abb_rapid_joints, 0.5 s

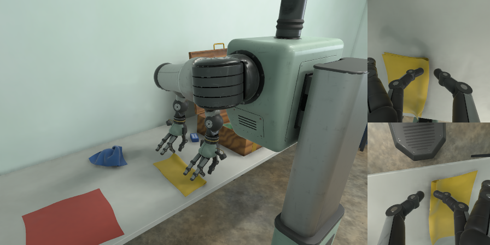R joints 88 10 -126 117 -52 -19 104, 327 -15 50, -1 10 -99, 5 99 10, 18, tips 0 -19 145, 23 102 130, 0 17 146, -23 102 129. L joints 82 -12 -120 49 -68 10 -118, 564 -34 49, -1 10 -100, -6 -99 -10, 20, tips 0 20 145, 23 -102 129, 0 -18 147, -23 -103 129. Torso joints 805. Base. Camera -296 643 684, 70 -59 -41, -64 -77 2
T_ROB_R: MoveAbsJ [87.7,9.9,-125.7,116.9,-51.7,-18.6,103.6], vmax, fine, tool0;
T_ROB_R: g_MoveTo 18.2;
T_ROB_R: Set_thumb [0.0,-18.6,144.9];
T_ROB_R: Set_index [23.0,101.7,129.9];
T_ROB_R: Set_middle [0.0,17.3,146.3];
T_ROB_R: Set_ring [-23.0,102.2,129.2];
T_ROB_L: MoveAbsJ [81.8,-12.1,-119.8,49.1,-68.4,9.5,-118.1], vmax, fine, tool0;
T_ROB_L: g_MoveTo 20.3;
T_ROB_L: Set_thumb [0.0,19.8,145.1];
T_ROB_L: Set_index [23.0,-102.0,129.5];
T_ROB_L: Set_middle [0.0,-18.2,146.7];
T_ROB_L: Set_ring [-23.0,-103.1,128.6];
Set_torso [805.4];
Set_base [0.0,0.0,0.0];

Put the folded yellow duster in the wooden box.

T_ROB_R: MoveAbsJ [93.4,5.6,-120.6,119.6,-61.6,-11.3,113.0], vmax, fine, tool0;
T_ROB_R: g_MoveTo 30.9;
T_ROB_R: Set_thumb [0.0,-24.9,145.0];
T_ROB_R: Set_index [23.0,102.4,129.2];
T_ROB_R: Set_middle [0.0,22.5,146.3];
T_ROB_R: Set_ring [-23.0,103.0,128.5];
T_ROB_L: MoveAbsJ [87.0,-2.9,-113.2,63.2,-67.6,7.8,-115.1], vmax, fine, tool0;
T_ROB_L: g_MoveTo 30.1;
T_ROB_L: Set_thumb [0.0,24.3,145.1];
T_ROB_L: Set_index [23.0,-102.7,128.7];
T_ROB_L: Set_middle [0.0,-22.8,146.7];
T_ROB_L: Set_ring [-23.0,-102.9,129.3];
Set_base [0.1,-0.1,0.0];
